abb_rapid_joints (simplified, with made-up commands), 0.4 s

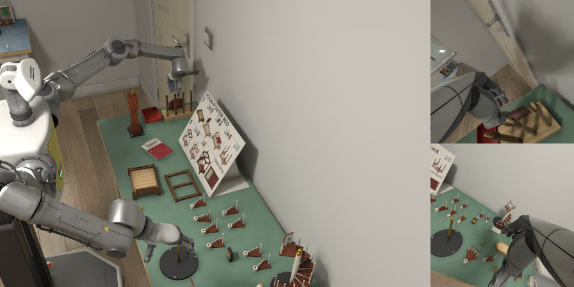R joints 14 141 -47 123 -34 13 159, 439 -474 311, 0 0 -100, 100 0 0, 104, tips 9 -10 133, 25 112 135, 7 113 135, -11 113 131. L joints 85 63 -119 43 -89 69 -82, 676 652 132, 0 1 -100, 13 -99 -1, 18, tips 16 -33 134, 25 -67 136, 6 -68 135, -11 -68 131. Torso joints 692. Base. Camera 346 -1270 1376, 21 75 -63, 97 -25 3
T_ROB_R: MoveAbsJ [14.4,140.7,-47.0,123.0,-34.5,13.1,159.3], v10, fine, tool0;
T_ROB_R: g_MoveTo 103.7;
T_ROB_R: Set_thumb [8.8,-10.0,133.1];
T_ROB_R: Set_index [24.9,112.2,134.9];
T_ROB_R: Set_middle [6.5,112.7,135.3];
T_ROB_R: Set_ring [-11.4,113.1,131.3];
T_ROB_L: MoveAbsJ [84.9,63.3,-119.0,42.9,-89.2,69.4,-81.8], v10, fine, tool0;
T_ROB_L: g_MoveTo 18.1;
T_ROB_L: Set_thumb [15.6,-33.1,134.5];
T_ROB_L: Set_index [24.7,-67.2,135.6];
T_ROB_L: Set_middle [6.3,-67.6,135.0];
T_ROB_L: Set_ring [-11.1,-68.2,131.4];
Set_torso [692.0];
Set_base [0.0,0.0,0.0];

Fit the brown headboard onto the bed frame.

T_ROB_R: MoveAbsJ [14.5,140.7,-47.1,123.0,-34.5,13.1,159.3], v10, fine, tool0;
T_ROB_L: MoveAbsJ [79.8,60.3,-118.1,39.3,-88.7,66.2,-80.9], v150, fine, tool0;
T_ROB_L: g_MoveTo 18.3;
T_ROB_L: Set_thumb [15.5,-33.2,134.5];
T_ROB_L: Set_index [24.7,-67.4,135.7];
T_ROB_L: Set_middle [6.3,-67.3,135.5];
T_ROB_L: Set_ring [-11.2,-68.7,131.4];
Set_base [-0.2,0.1,0.0];
